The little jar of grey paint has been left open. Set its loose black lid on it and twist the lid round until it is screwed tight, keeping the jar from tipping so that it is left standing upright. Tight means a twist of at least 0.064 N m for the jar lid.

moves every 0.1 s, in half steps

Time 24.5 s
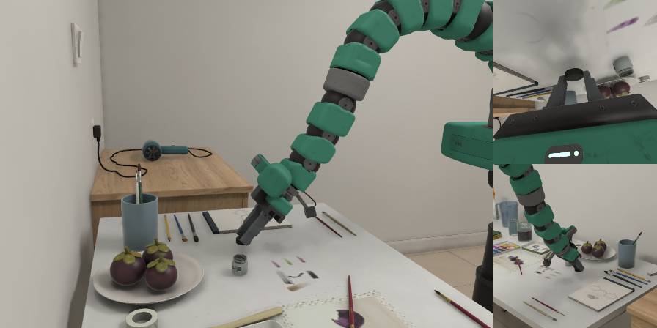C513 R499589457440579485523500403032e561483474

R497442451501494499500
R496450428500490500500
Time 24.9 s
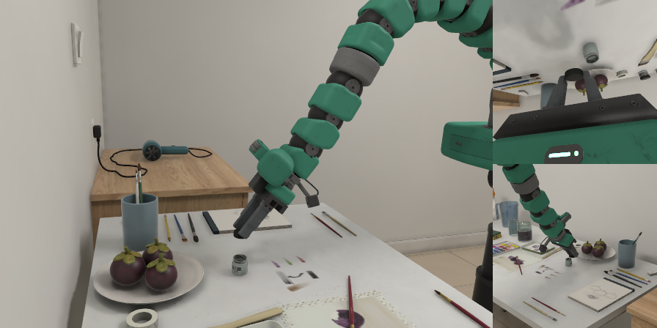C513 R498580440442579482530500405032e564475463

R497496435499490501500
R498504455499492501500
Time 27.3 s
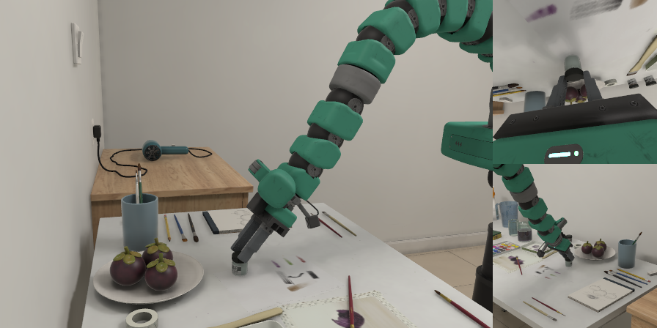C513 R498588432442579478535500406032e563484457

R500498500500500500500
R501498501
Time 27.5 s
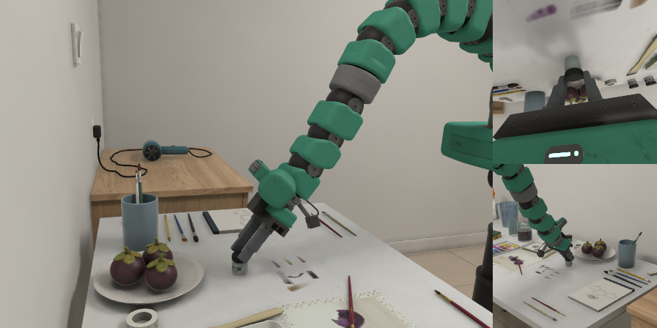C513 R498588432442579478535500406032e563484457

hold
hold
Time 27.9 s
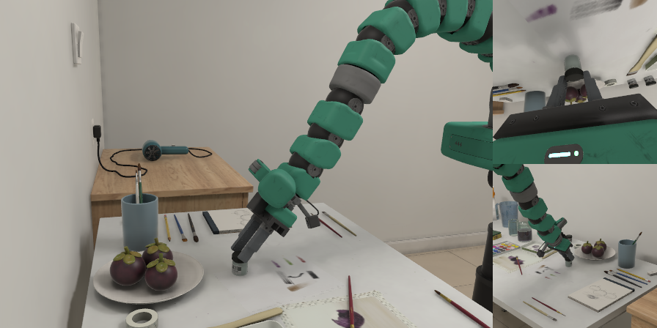C513 R498588432442578478535500406032e563484457

R500498500500500500510
R503498500501500499505
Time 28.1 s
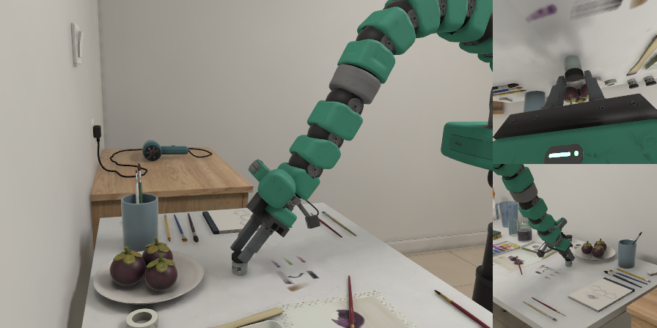C513 R498588432442579478535500406042e563484457

R503498500501500499524
hold
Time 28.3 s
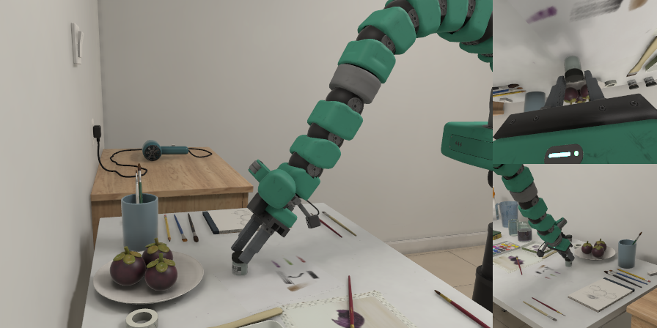C513 R498589432443579478535500406051e563484457

hold
hold
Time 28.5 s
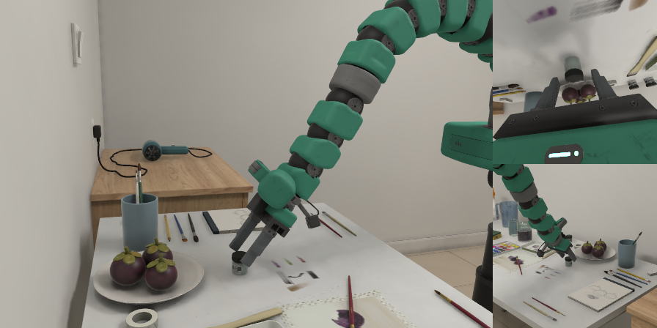C513 R498588432443579478535500406060e563484457

hold
R500496500508490500500
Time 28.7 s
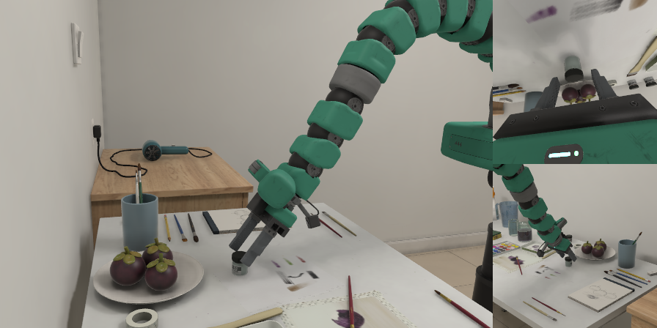C513 R498589432443579479536501407060e563484457

R501494499520474499500
R501494499524468498500
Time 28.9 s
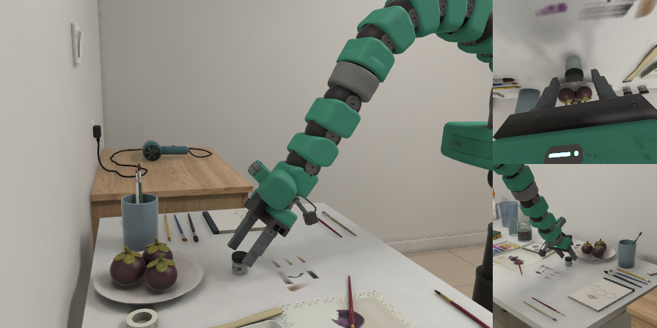C513 R498588432446581479547509412060e563483457

R501494499520472496500
R500494500517476496500
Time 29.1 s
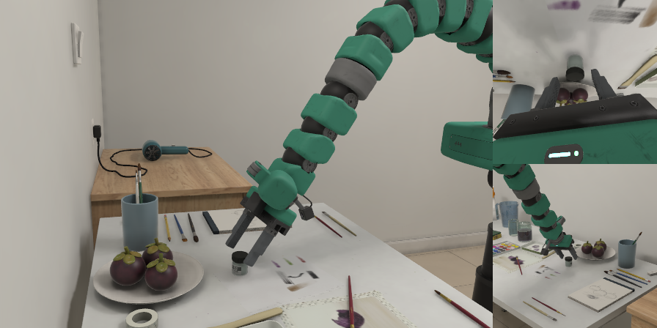C513 R498588432449583480555515418060e562483457

R503496500517478496500
R504498501515478498500
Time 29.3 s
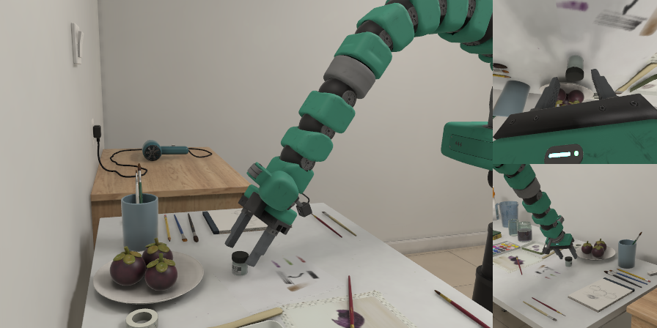C513 R498588432451585482562519424060e562482457

R500496500515478498500
R500496500521466495500
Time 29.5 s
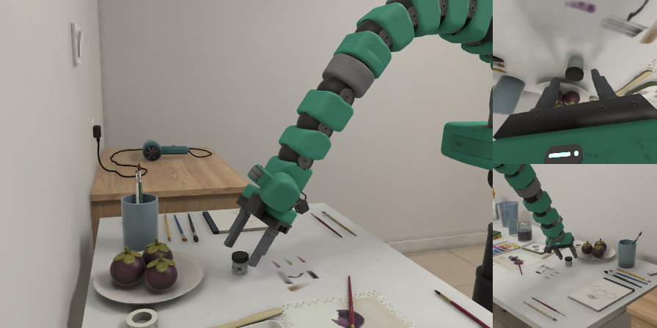C513 R498588432454587483570523432060e561482456

R501494501531446493500
R501492499538434491500
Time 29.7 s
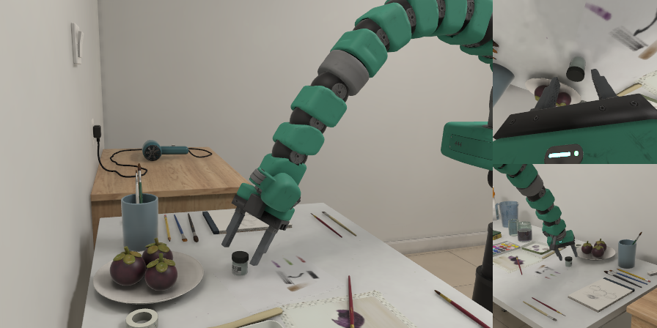C513 R498588432460590484584529453060e560481456

R503496500541420488500
R501496499540410486500
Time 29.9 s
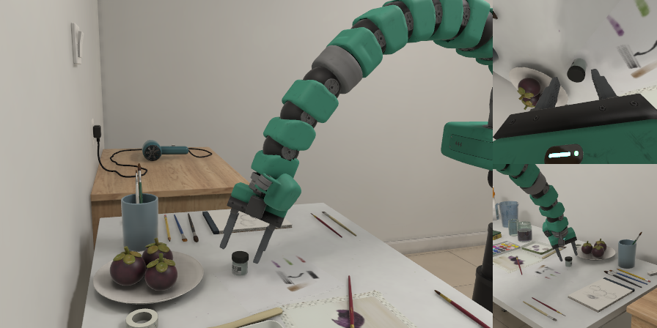C513 R498588432467594487593530478060e558482456

R506500500536406482500
R506502500532406480500
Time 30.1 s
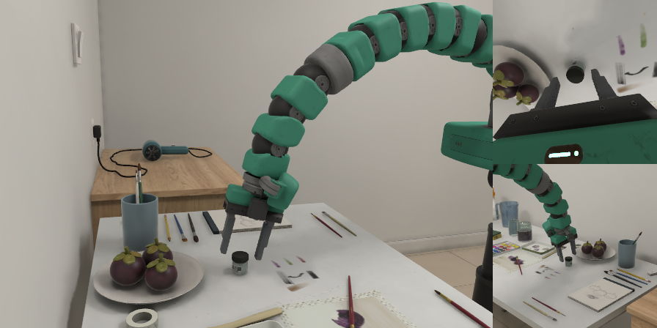C513 R499588432480598492594521525060e556485456

R501502501523414481500
R504504501518420481500
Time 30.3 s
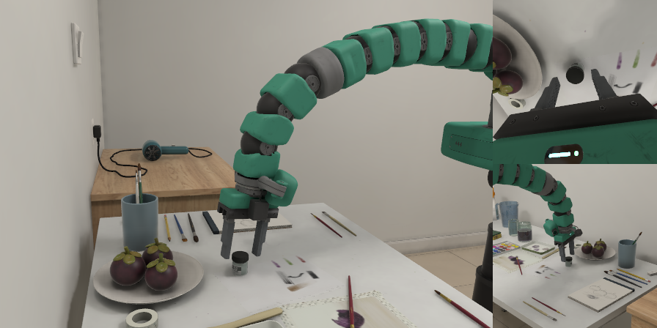C513 R499588432488599495586513550060e553490457

R501504501512426484500
R503508503509424487500
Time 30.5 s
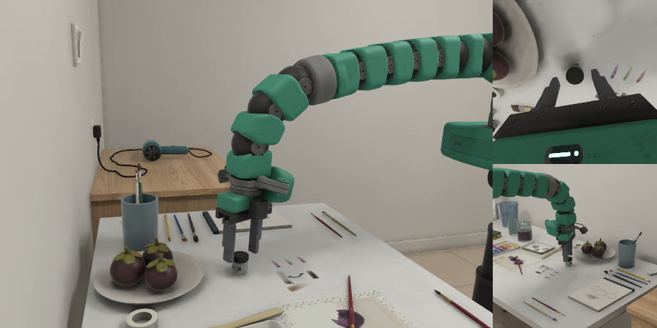C513 R499588432497600499563503578060e551497458

R500508503507424490500e497540468
R500508503503438494500e500510465
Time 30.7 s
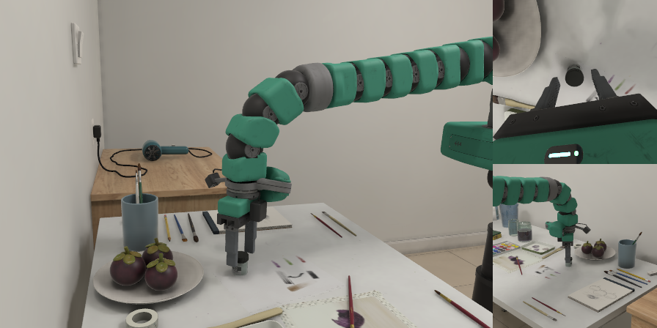C513 R499590433500600500548500588060e551503457

R500502500501446499500
R500500503501472501500
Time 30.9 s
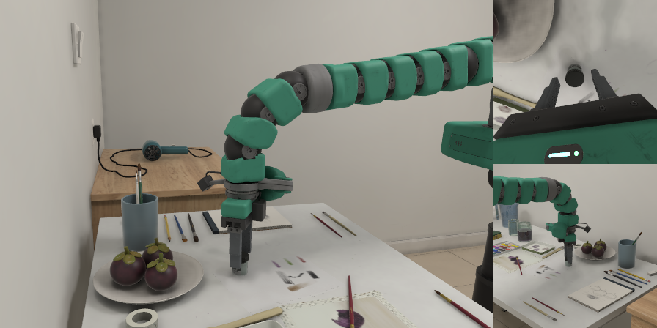C513 R499590432501600500527500596060e551504455

hold
hold
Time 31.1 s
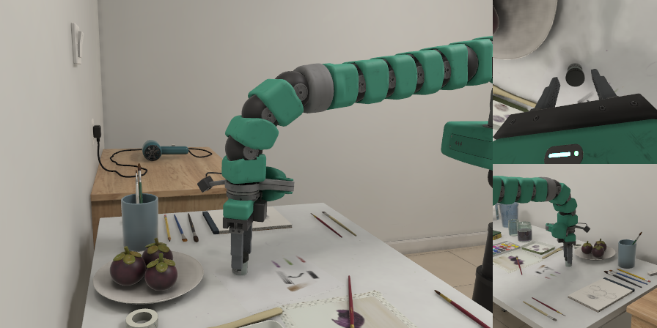C513 R500590432501600500524499597060e551504454

hold
R499496501500500500490
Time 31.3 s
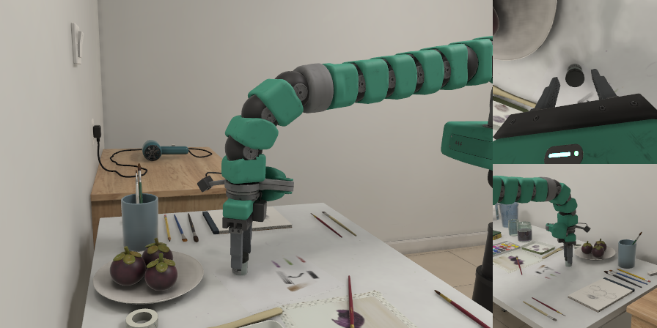C513 R499590432501600500524499597060e551503454

R499496501500500500482
hold
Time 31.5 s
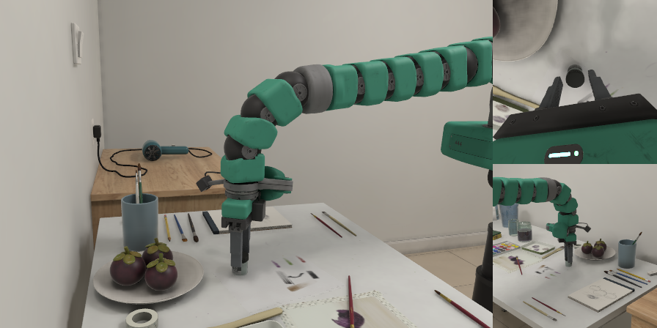C513 R499590432501600500524499597049e551504455

hold
hold
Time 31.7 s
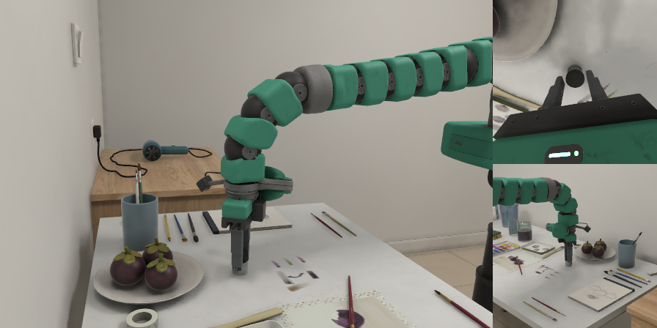C513 R499590432501600500524499597042e551504455

R501496501500500500460
R500496500500500500460
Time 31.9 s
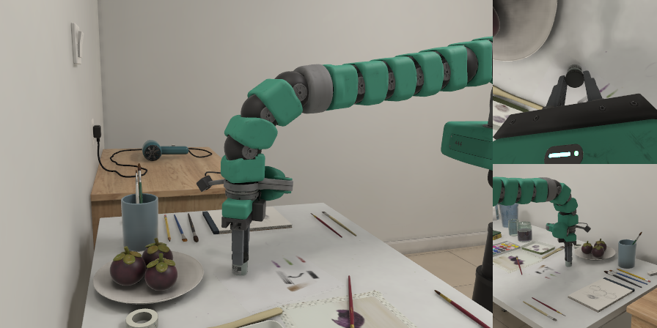C513 R499590432501600500524499597032e551504455

R500496500500500500490
R503496500500500500490
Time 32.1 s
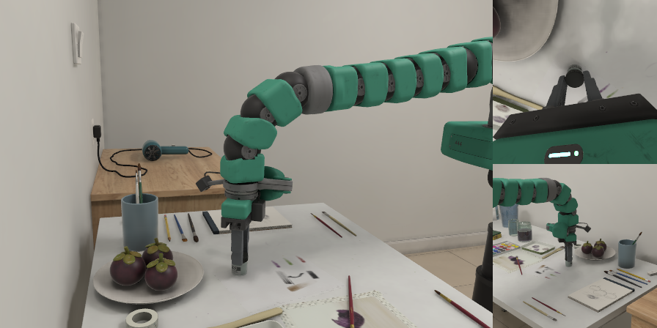C513 R499590432501600500524499597032e551505455

R503498500500500500490
R501504501500504500500
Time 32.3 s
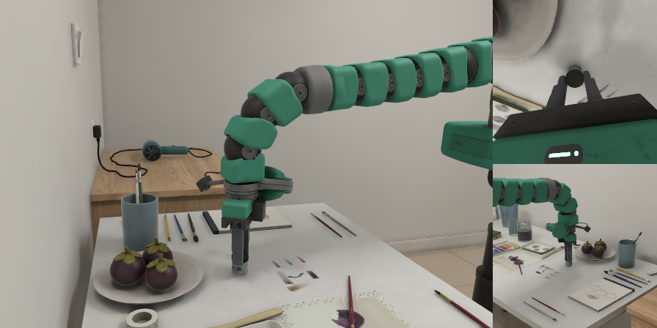C513 R499590432501600500525499597032e551505455

R501508501500514500500
R501508501501552501500
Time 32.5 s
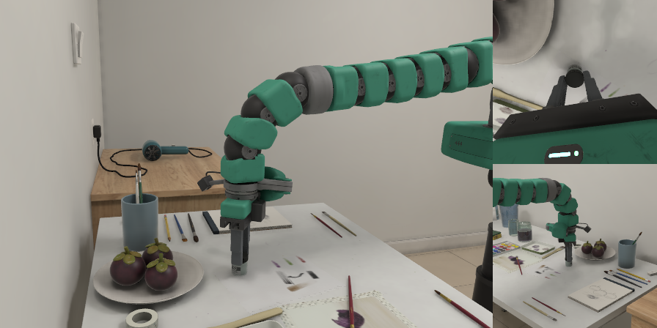C513 R499590432501600500529500596032e551505455

R503510500501590501500
R503510500501606499500
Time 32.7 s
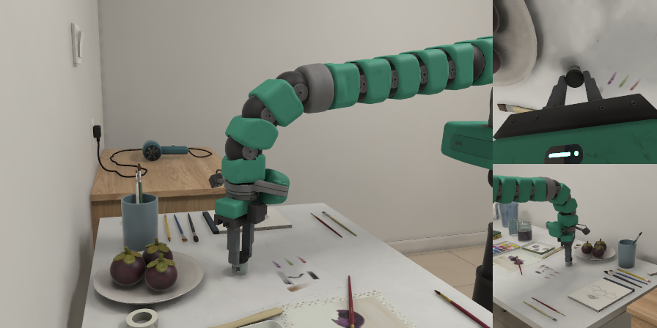C513 R499590432500600500559500581032e551503453

R501510501501606499500
R501510501501606501500
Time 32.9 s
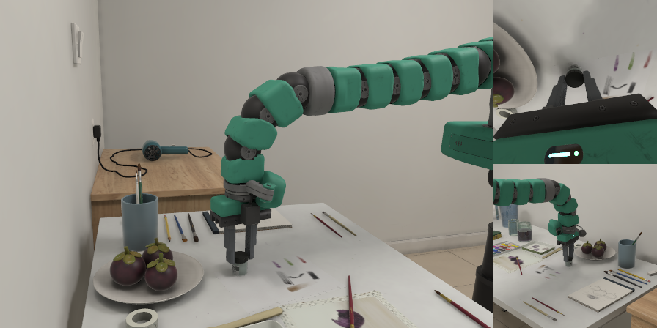C513 R499590432501600500586499551032e552506452

R503510503501602501500
R503508500500580500500e500514497
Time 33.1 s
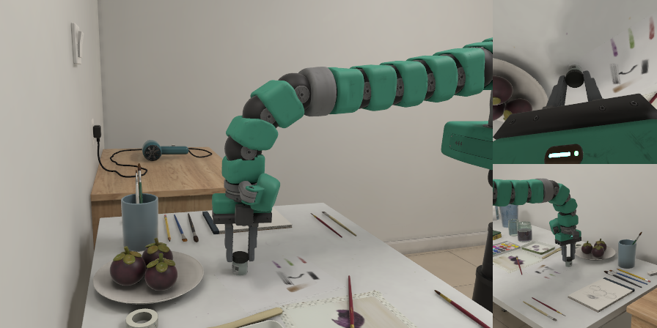C513 R499590432500600500600500507032e553506450

R503508500500550500500
R503508500500536500500
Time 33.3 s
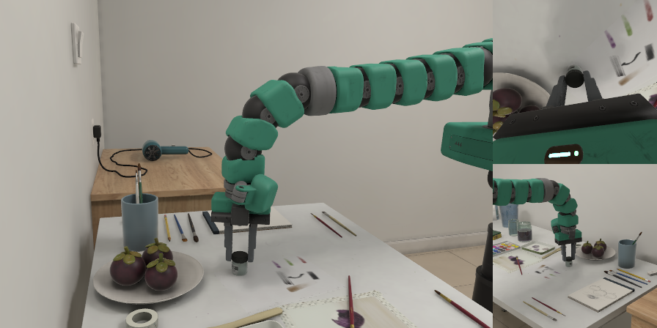C513 R499590432500600500600500491032e553505450

R503508500501534499500
R503508503501534499500
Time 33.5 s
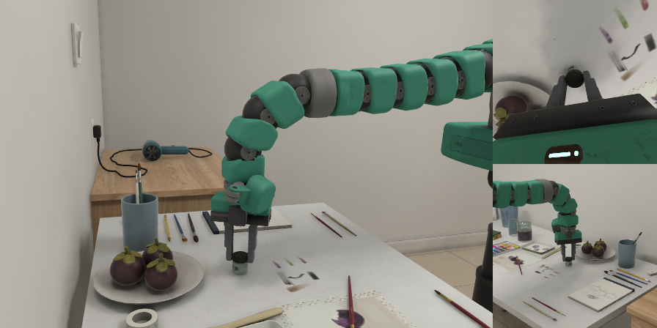C513 R499591432501600501598499482032e553507450

R503508500500534500500
R503508500500550500500e497502503
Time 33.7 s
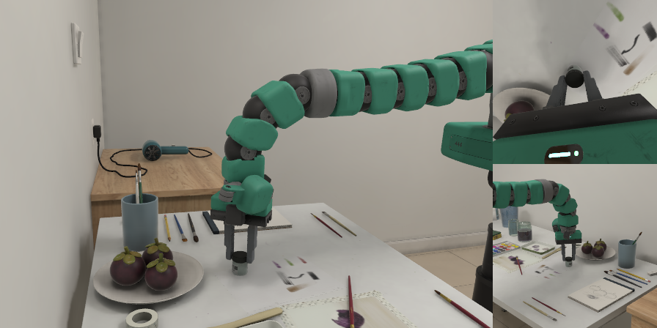C513 R499590433501600501594500465032e554508450

R503508500500578500500e499506501
R501508499500598500500e500506503
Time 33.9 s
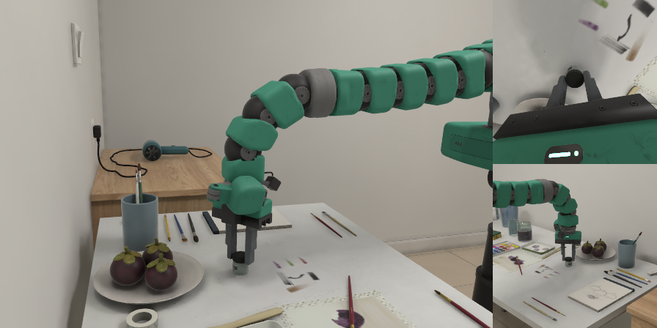C513 R499591433501600501577500436032e553507450

R501508499500604500500e500508503
R501508501500604500500e501506501
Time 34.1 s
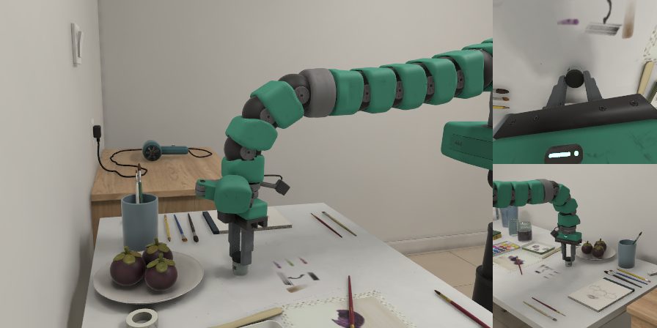C513 R499591432501600500546500411032e553507450

R503508500500604500500e504506498
R503508500500604500500e499504501
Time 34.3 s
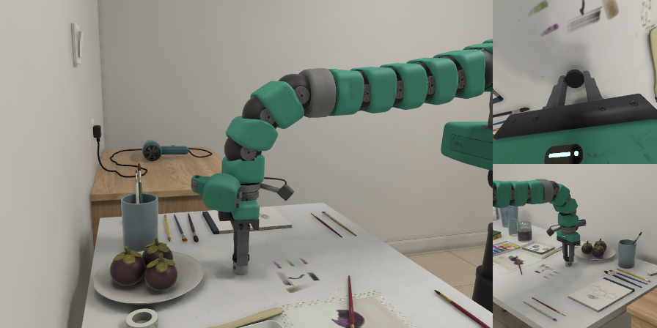C513 R499591433501600500508500400032e553507450

R501508499501604501500e499508499
R500508500500598500500e501506501
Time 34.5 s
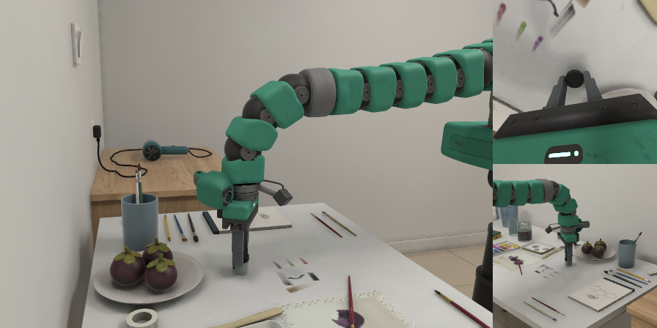C513 R499591432501600500470500405032e553507450

R503508500500572500500e499506501
R501508501500546500500e500512500
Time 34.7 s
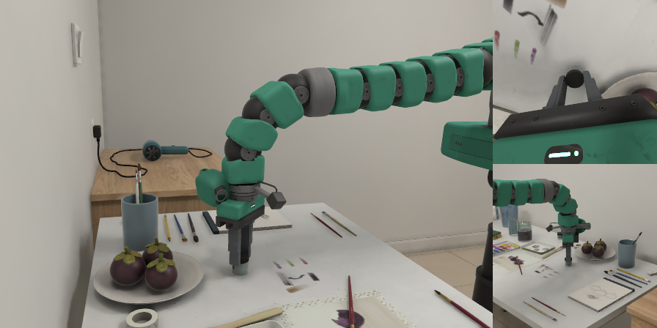C513 R499591432501600500448500414032e553506451

R503508500500536500500e503516497
R503508500501534499500e503516500
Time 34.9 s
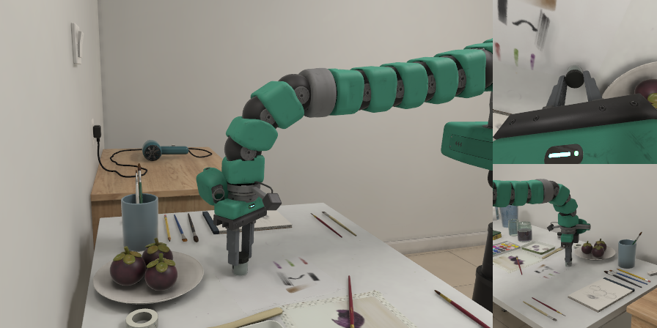C513 R499591432500600500438500422032e553507450

R503508500501534499500e501508501
R503508500500536500500e500504500
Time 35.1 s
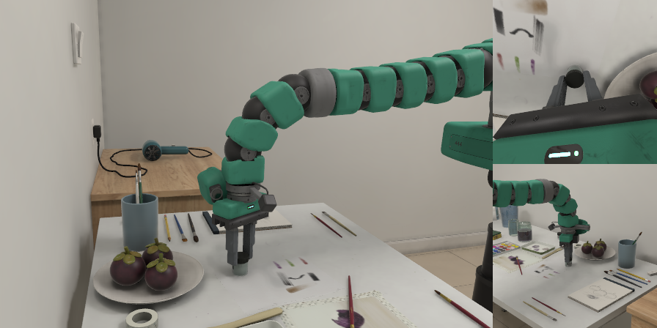C513 R499591432500600500428500431032e553507450

R503508500500556500500e500510500
R503508500501584499500e503512500
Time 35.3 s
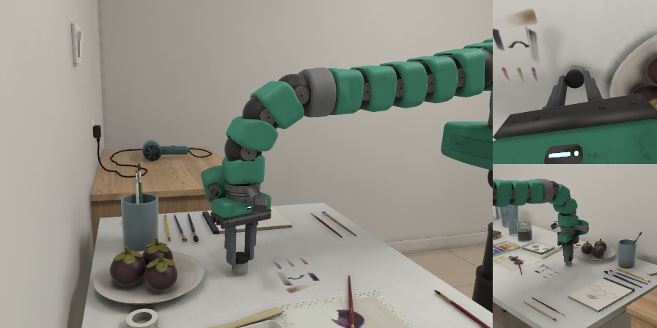C513 R499591432500600500413500450032e553506450

R503508500501600499500e503514500
R503508500501604499500e503514500
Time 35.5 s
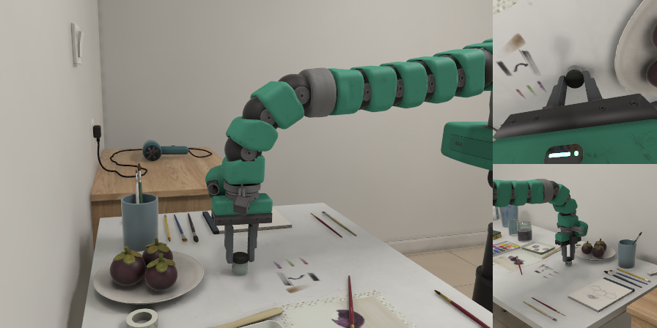C513 R499591432500600500401500487032e553507450

R501508501501602499500e500512503
R501508501500604500500e500516500
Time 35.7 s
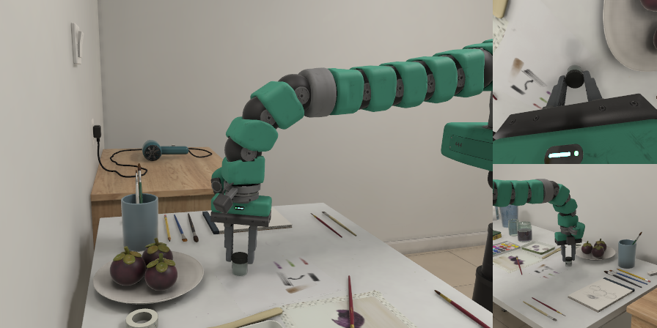C513 R499591432500600500404500526032e553506450

R503508500500584500500e500510500
R504508501501542499500e496508504
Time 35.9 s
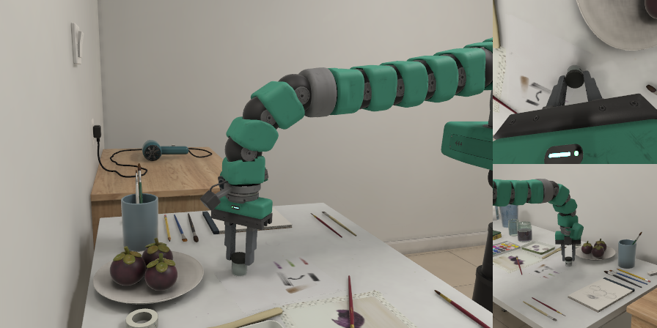C513 R499591432500600500414500551032e553506450

hold
R503508500500502500500
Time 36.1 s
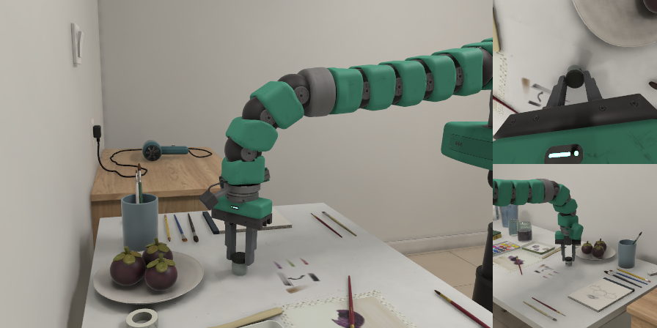C513 R499591432500600500415500552032e553506451

hold
hold
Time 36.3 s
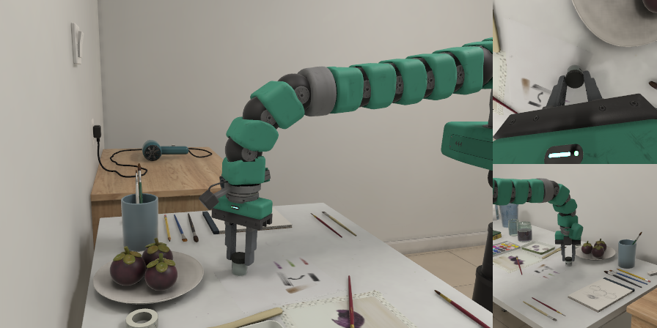C513 R499591432500600500415500553032e553505450

hold
hold
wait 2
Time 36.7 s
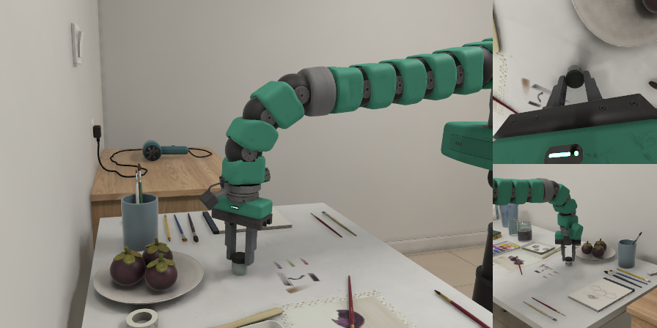C513 R499591432500600500415500553032e553505450

hold
hold
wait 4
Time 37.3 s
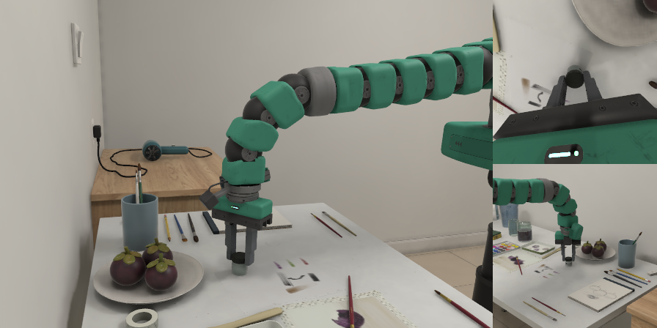C513 R499591432500600500415500553032e553505450

hold
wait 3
R500500500
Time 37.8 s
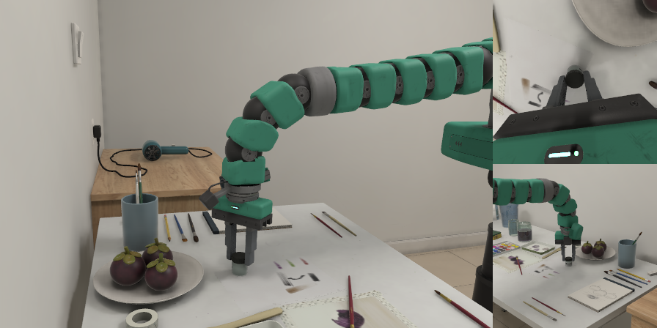C513 R499591432500600500415500553032e553505450

R499494501500498497500
R500492503499472499500
